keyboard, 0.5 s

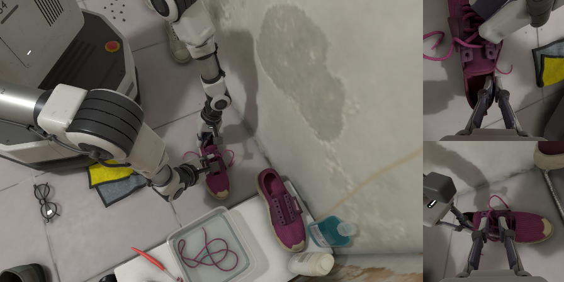R 44 837 292, 55 64 53, 40 36 -84, 20. L 12 882 381, -21 93 -30, -95 -26 -16, 4. Camera 947, 5 91 40, 100 -5 0

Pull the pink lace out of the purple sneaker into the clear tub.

R> d4 r14 w1 L> x3
